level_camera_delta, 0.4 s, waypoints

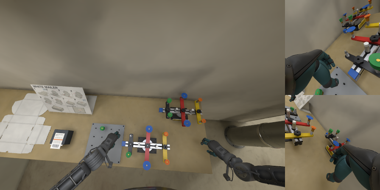R 427 783 -42, 0 100 1, -42 -1 91, 38, tips 15 20 124, 24 73 126, 6 74 125, -10 40 66. L -190 807 1, -2 100 0, -39 -1 -92, 40, tips 15 -19 124, 24 -75 125, 6 -74 125, -10 -40 66. Base. Camera 1836, 0 92 40, 100 0 0

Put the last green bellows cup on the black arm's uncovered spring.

R500500500500500500499t500500500i500501500m500500500r500500500 L379563568500473500501t500500500i500500500m501500500r500500500 B500500500
